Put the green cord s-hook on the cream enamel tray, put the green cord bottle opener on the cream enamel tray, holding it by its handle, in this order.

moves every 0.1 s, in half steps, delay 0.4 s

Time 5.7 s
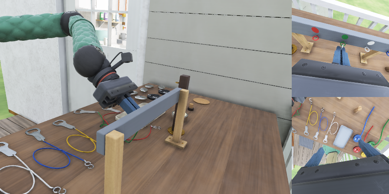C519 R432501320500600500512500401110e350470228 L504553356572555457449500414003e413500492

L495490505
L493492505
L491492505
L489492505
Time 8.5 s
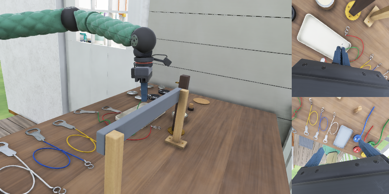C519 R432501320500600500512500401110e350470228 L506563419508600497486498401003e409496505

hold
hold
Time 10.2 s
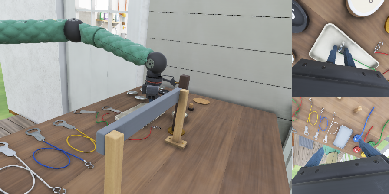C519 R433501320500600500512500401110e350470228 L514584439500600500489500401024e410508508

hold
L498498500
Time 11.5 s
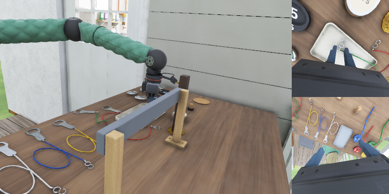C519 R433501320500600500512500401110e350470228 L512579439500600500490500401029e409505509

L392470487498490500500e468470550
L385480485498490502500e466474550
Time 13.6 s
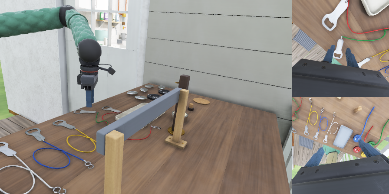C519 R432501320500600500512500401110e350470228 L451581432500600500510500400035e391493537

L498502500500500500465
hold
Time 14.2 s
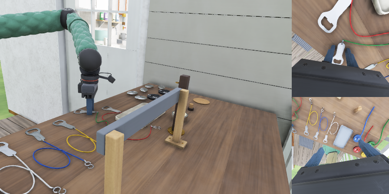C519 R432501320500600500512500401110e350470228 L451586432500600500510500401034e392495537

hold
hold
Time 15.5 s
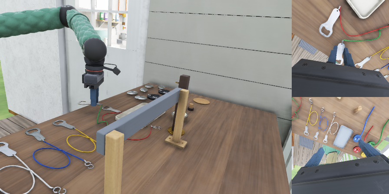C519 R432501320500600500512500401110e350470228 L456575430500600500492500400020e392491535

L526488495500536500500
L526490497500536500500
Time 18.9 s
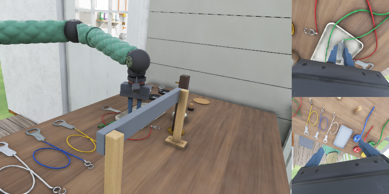C519 R432501320500600500512500401110e350470228 L496583421500600500402500521020e409509510

hold
hold
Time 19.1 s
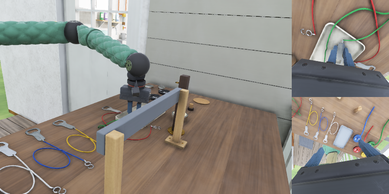C519 R432501320500600500512500401110e350470228 L496585421500600500402500521020e409510510

L498500500500500500515
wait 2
L498500502
L498494502
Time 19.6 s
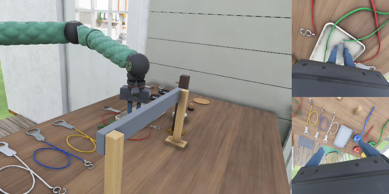C519 R432501320500600500512500401110e350470228 L496585421500600500402500521020e409510510

L498486502
L496466502500500500518
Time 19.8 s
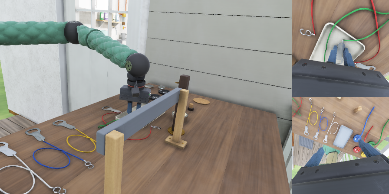C519 R432501320500600500512500401110e350470228 L496585421500600500402500520030e409510510

L495444505
L489426507500500500540e493462505
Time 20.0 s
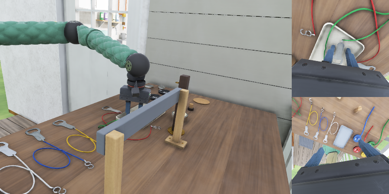C519 R432501320500600500512500401110e350470228 L496585421500600500402500521035e409510510

L483416510500500500540e489456509
L478408515500500498536e484456518
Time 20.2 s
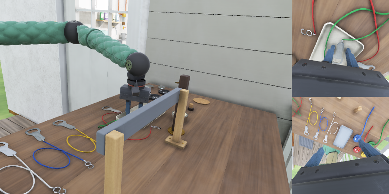C519 R433501320500600500512500401110e350470228 L496583421500600500402500521045e409509511

L470418518e483462522
L472432517e484470520
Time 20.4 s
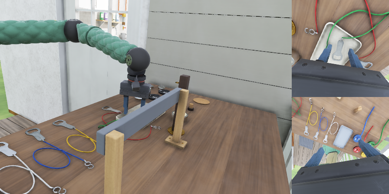C519 R433501320500600500512500401110e350470228 L496578422500600500402500521053e409507511

L479456513e491482511
L487478508
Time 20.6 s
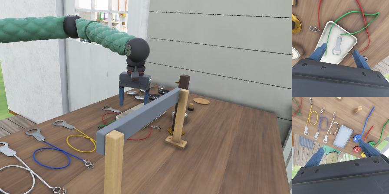C519 R432501320500600500512500401110e350470228 L494567423500600500402500521093e406500514

L492490503
L496496502
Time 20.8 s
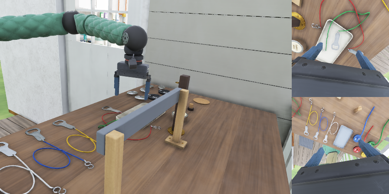C519 R432501320500600500512500401110e350470228 L491558424501600500402501521110e404496517

hold
hold
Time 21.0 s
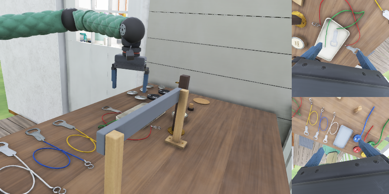C519 R432501320500600500512500401110e350470228 L489555426501600500402501520110e403495518

hold
hold
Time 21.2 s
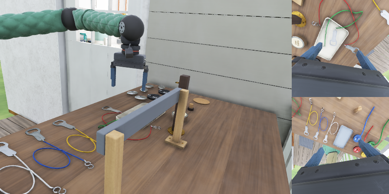C519 R433501320500600500512500401110e350470228 L489554426500600500402500521110e403494518

hold
hold
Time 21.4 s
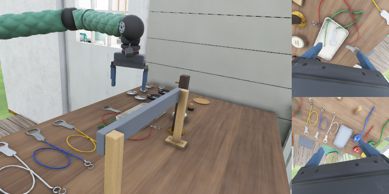C519 R433501320500600500512500401110e350470228 L489554426500600500402500520110e403494518

hold
hold
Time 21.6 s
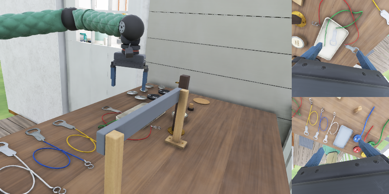C519 R433501320500600500512500401110e350470228 L489554426500600500402500520110e403494518

hold
hold
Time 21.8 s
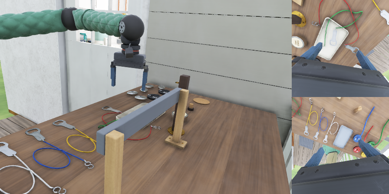C519 R432501320500600500512500401110e350470228 L489554426500600500402500520110e403494518

hold
hold
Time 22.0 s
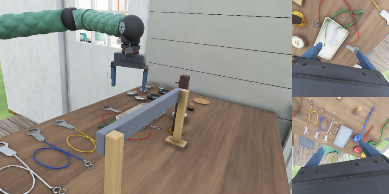C519 R432501320500600500512500401110e350470228 L489554426500600500402500520110e403494518

done
